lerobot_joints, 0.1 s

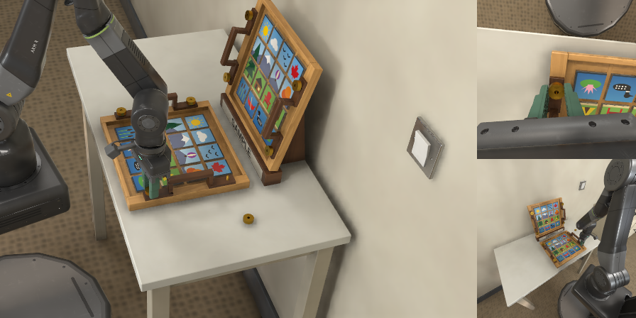R joints 31 33 114 0 33 151, 326 -234 872, 0 0 -100, 2 100 0, 23. Torso joints 455. Base. Camera -175 -1270 2019, 43 60 -67, 85 -52 8
{"j1.pos": 30.7, "j2.pos": 33.2, "j3.pos": 113.9, "j4.pos": -0.2, "j5.pos": 32.7, "j6.pos": 150.6, "grip.pos": 21, "t1.pos": 455.0, "forward.pos": 0.0, "left.pos": 0.0, "turn_left.pos": 0.0}

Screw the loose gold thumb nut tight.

{"j1.pos": 30.9, "j2.pos": 33.2, "j3.pos": 113.8, "j4.pos": 0.6, "j5.pos": 33.1, "j6.pos": 165.2, "grip.pos": 35, "t1.pos": 455.0, "forward.pos": -0.1, "left.pos": -0.1, "turn_left.pos": 0.0}
